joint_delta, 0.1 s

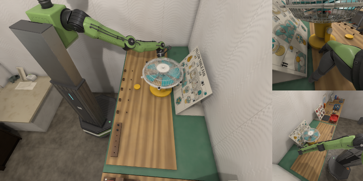R joints 27 46 29 -90 167, 274 -706 32, -4 -55 -83, -99 15 -6, 66, tips 15 -8 124, 15 102 125, 6 44 74, -10 40 66. Torso joints 809. Base. Camera -583 -811 887, 55 26 -79, 35 -93 -7

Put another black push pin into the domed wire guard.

R500501488512499501t500500500i500500500m500500500r500500500 B500500500
